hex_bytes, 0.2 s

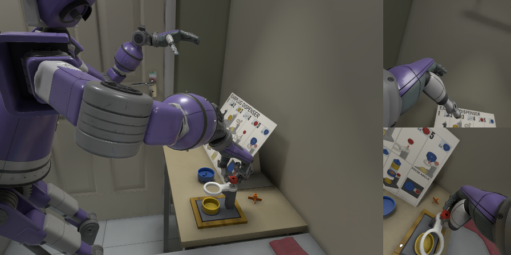R 149 408 576, 0 100 0, 98 0 21, 22, tips 14 28 124, 24 65 125, 6 65 125, -10 43 56. L -17 80 1060, 70 42 -58, -71 52 -48, 96, tips 15 12 123, 21 -106 124, 4 -106 125, -13 -107 122. Base. Camera 532, 2 40 92, 100 -6 0

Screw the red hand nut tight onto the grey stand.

8007FD831800800800ECD800800800800800800800800800800800800800800800800800800000800800800800800800800800800800800800800800800
